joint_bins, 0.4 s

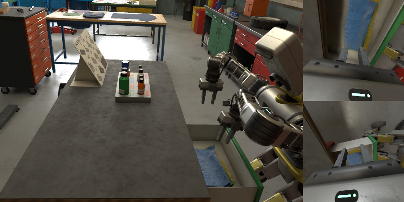R joints 121 72 -96 133 -67 101 -26, 292 -257 884, 0 -1 -100, -100 1 0, 40. L joints 114 20 -92 130 98 -85 19, 294 27 847, 24 0 -97, -97 1 -24, 30. Torso joints 222. Base. Camera 690 892 1474, -8 -89 -46, -100 6 6

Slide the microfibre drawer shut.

128 128 128 128 128 128 128 93 128 128 128 128 128 128 128 69 128 122 128 128
